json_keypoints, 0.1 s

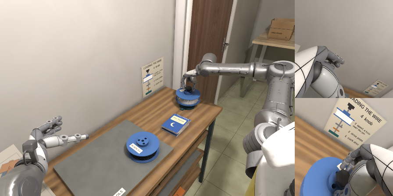R 464 -737 998, -2 0 -100, 92 -39 -2, 51, tips 13 17 134, 26 84 135, 7 85 135, -11 43 71. L 645 35 1234, -13 -96 -26, -99 13 0, 104, tips 9 10 133, 25 -112 135, 7 -113 135, -11 -113 131. Base. Camera 244 308 1599, 38 -75 -54, -91 -42 -4
{"right": {"points": [465.9, -737.7, 1117.8, 431.1, -723.6, 998.3, 496.9, -751.3, 997.2], "thumb": [13.1, 16.9, 133.9], "index": [26.1, 84.3, 135.4], "middle": [6.9, 84.6, 135.0], "ring": [-10.6, 43.3, 71.0]}, "left": {"points": [660.1, 149.6, 1265.2, 583.6, 42.8, 1234.0, 706.2, 26.5, 1234.3], "thumb": [8.8, 9.9, 133.1], "index": [24.9, -112.5, 134.8], "middle": [6.5, -112.5, 135.3], "ring": [-11.4, -113.3, 131.3]}, "base": [0.0, 0.0, 0.000]}

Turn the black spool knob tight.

{"right": {"points": [465.5, -737.7, 1119.1, 429.4, -736.0, 999.3, 500.5, -739.8, 999.0], "thumb": [13.0, 17.2, 133.9], "index": [26.1, 84.5, 135.4], "middle": [6.8, 84.7, 135.0], "ring": [-10.6, 43.3, 71.1]}, "left": {"points": [660.5, 149.5, 1264.8, 583.9, 42.7, 1233.8, 706.6, 26.4, 1234.0]}, "base": [0.0, -0.1, 0.000]}
